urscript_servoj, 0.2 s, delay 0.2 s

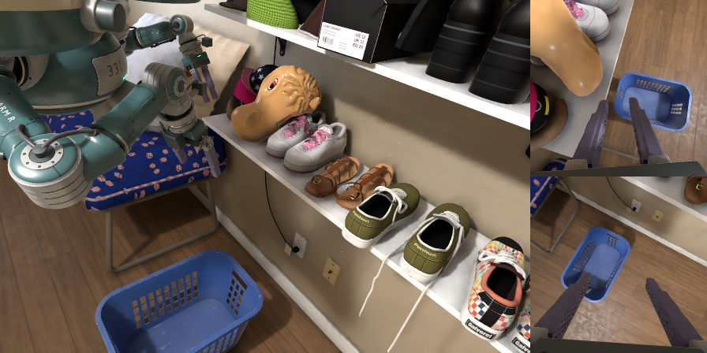R joints 64 38 -60 119 -105 86 5, 329 -47 1015, 16 38 -91, 93 -37 1, 80. L joints -45 53 63 129 -94 84 -19, 253 362 1014, 47 -21 -86, -44 -90 -1, 30. Torso joints 604. Camera 498 -675 1421, -3 84 -55, 99 11 12
servoj([1.1249, 0.6561, -1.0513, 2.0713, -1.8263, 1.5082, 0.0827]) # right
rq_move(0) # right
servoj([-0.7939, 0.9246, 1.0936, 2.2461, -1.6443, 1.4627, -0.3391]) # left
rq_move(159) # left
set_torso([0.604])

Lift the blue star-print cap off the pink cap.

servoj([1.1270, 0.6561, -1.0498, 2.0719, -1.8238, 1.5103, 0.0838]) # right
servoj([-0.7910, 0.8641, 1.1261, 2.2083, -1.6544, 1.3967, -0.1492]) # left
set_torso([0.603])
